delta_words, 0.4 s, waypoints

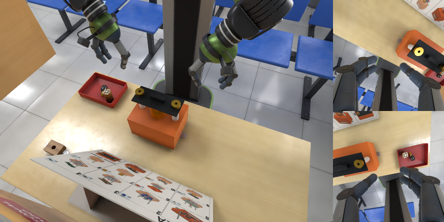R -172 435 495, 0 100 0, -86 0 52, 49, tips 0 -34 146, 12 33 147, -12 33 147. L 118 434 399, 0 100 0, -100 0 0, 49, tips 0 34 145, 12 -33 146, -12 -33 146. Base. Camera 693, -1 82 57, 100 2 0

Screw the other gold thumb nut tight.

done
